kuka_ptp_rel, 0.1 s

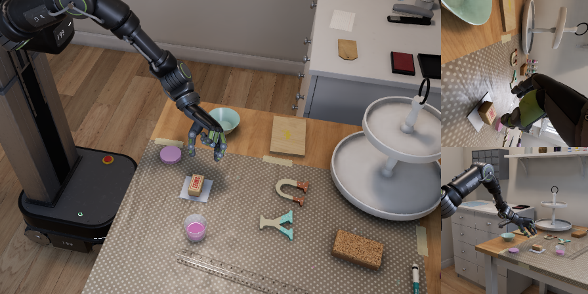R joints 126 2 7 91 75 44 -105, 593 -247 89, -1 -72 -70, 100 -1 0, 50, tips 16 16 113, 25 81 114, 6 84 114, -12 46 64, -26 44 58. Torso joints 713. Camera 775 -1002 953, -13 67 -73, 98 21 2

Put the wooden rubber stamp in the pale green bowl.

PTP_REL {A1 -1.31, A2 0.65, A3 -1.22, A4 0.09, A5 -3.04, A6 -0.86, A7 2.67}
GRIP(50.5)
